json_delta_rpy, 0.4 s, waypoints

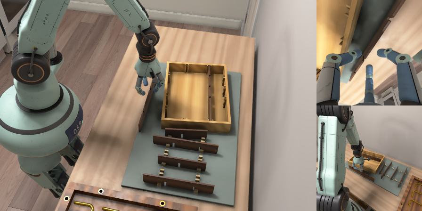R 338 159 96, 0 0 -100, -100 -2 0, 40, tips 0 -28 147, 24 14 147, -24 14 146. Base. Camera 578 -768 1024, -14 67 -73, 98 21 0

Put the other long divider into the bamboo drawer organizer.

{"arm": {"position": {"x": -6.9, "y": -1.5, "z": -10.0}, "rotation": {"roll": -0.1, "pitch": 0.3, "yaw": -0.2}, "thumb": {"thumb_x": 0.0, "thumb_y": 0.5, "thumb_z": 0.0}, "index": {"index_x": 0.4, "index_y": 0.4, "index_z": -0.3}, "middle": {"middle_x": -0.8, "middle_y": 0.1, "middle_z": 0.5}}, "base": {"forward": -0.1, "left": 0.0, "turn_left": 0.0}}
